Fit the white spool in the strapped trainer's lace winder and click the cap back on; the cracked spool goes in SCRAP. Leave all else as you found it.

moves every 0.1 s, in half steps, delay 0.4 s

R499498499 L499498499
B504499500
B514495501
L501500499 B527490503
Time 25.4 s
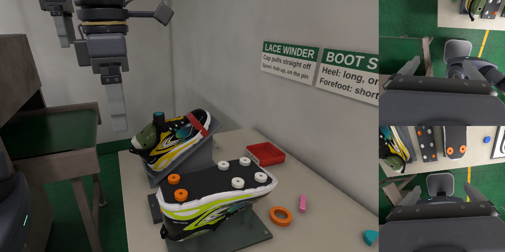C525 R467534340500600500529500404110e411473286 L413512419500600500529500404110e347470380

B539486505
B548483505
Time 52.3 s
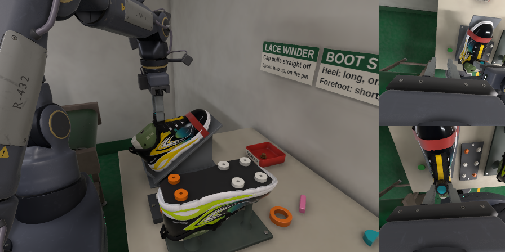C525 R475559397500600500533500406031e453485323 L468536437518598506533500406028e394472387

hold
hold
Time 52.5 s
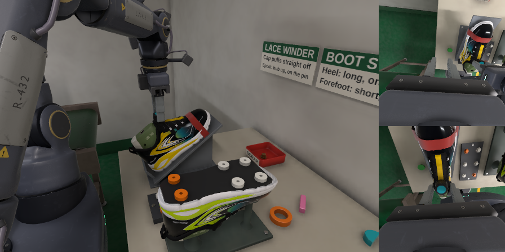C525 R475559397500600500533500406042e453485323 L468536437518598506533500406028e394472387

R499480499
R497466500501500499460
R497474500501500499460
R499490499500500500460
R500498497500500500464e493502504
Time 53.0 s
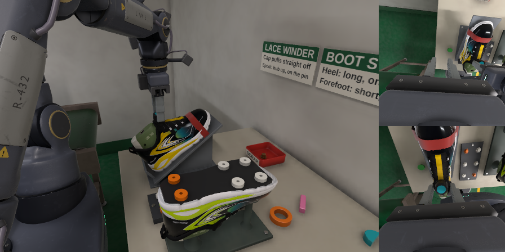C525 R475559397500600500533500406042e453485323 L468536437518598506533500406028e394472387

hold
hold
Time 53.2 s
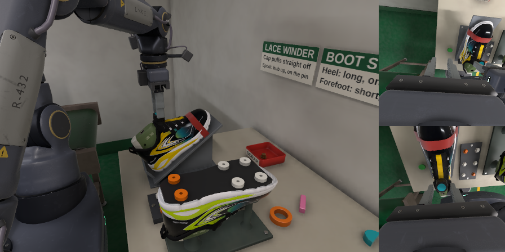C525 R475556397500600500533500406042e452484323 L468536437518598506533500406028e394472387

hold
hold
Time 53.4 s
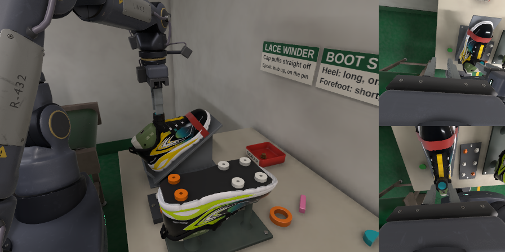C525 R475555397500600500533500406022e452484323 L468536437518598506533500406028e394472387

hold
hold
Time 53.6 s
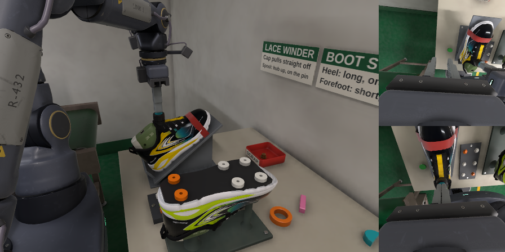C525 R475555397500600500533500406000e451484323 L468536437518598506533500406028e394472387

R499508499
R499516499
R498520496
R498524496
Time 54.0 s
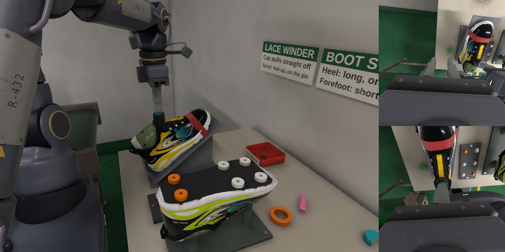C525 R475555397500600500533500406000e451484323 L468536437518598506533500406028e394472387

R498532496
R498540496
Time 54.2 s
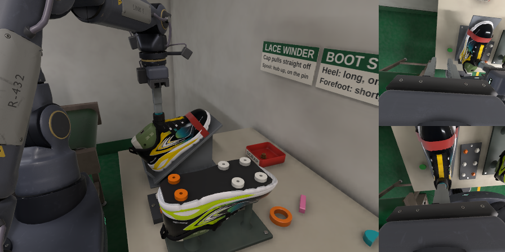C525 R475556398500600501533500406000e451484323 L468536437518598506533500406028e394472387

hold
R498540496
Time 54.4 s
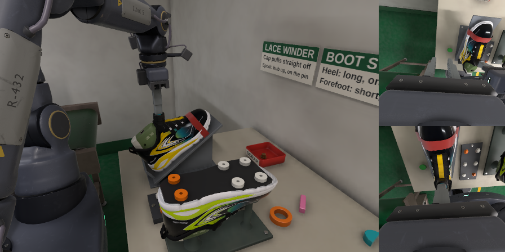C525 R475556397500600502533501406000e451484323 L467536437518598506533500406028e394471387

hold
hold
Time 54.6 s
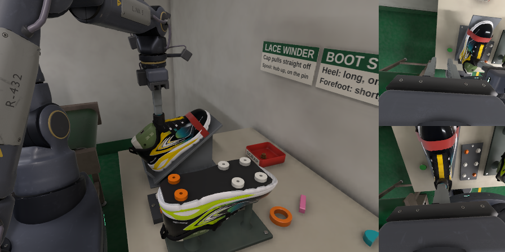C525 R475557397501600502533502406000e451484323 L467536437518598506533500406028e394471387

R498512496
R498482496496500502535
R498444496
R498412496500500500540
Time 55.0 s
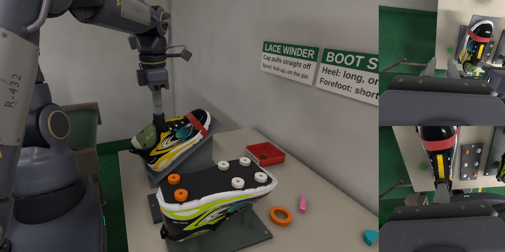C525 R475557397501600502533502406000e451484323 L467536437518598506533500406028e394472387

R498420496500500500540
R497446497500500500540
